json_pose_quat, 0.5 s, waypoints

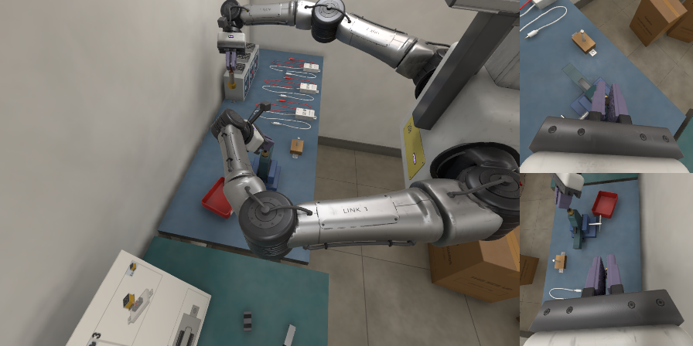R 687 -212 310, -19 72 -67, 97 25 0, 7. L 484 6 188, -54 -51 -67, -68 73 0, 9. Base. Camera 361 558 735, 16 -61 -78, -96 -29 3
{"right": {"position": [0.687, -0.212, 0.310], "rotation": [0.323, -0.559, -0.722, -0.248], "gripper": 0.007}, "left": {"position": [0.484, 0.006, 0.188], "rotation": [0.379, 0.336, -0.849, 0.149], "gripper": 0.009}, "base": [0.000, 0.000, 0.000]}

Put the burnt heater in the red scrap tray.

{"right": {"position": [0.687, -0.212, 0.311], "gripper": 0.000}, "left": {"position": [0.484, 0.006, 0.207], "rotation": [0.375, 0.336, -0.851, 0.149], "gripper": 0.000}}
